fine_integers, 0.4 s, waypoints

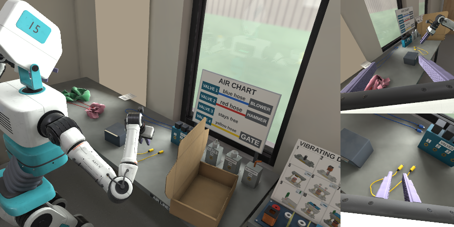R 450 -298 908, 53 24 -81, 41 -91 0, 30. L 313 307 1133, 59 -74 -31, -79 -61 -4, 128. Base. Camera -375 -1051 1669, 71 52 -47, 62 -78 8
44999,-29774,90758,-28074,-5933,-9065,3000,31261,30704,113258,19702,-10041,14609,12800,0,0,0

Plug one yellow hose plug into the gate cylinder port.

47310,-31118,91599,-29897,-2339,-7513,3000,31255,30698,113257,19694,-10044,14605,12800,0,0,-1
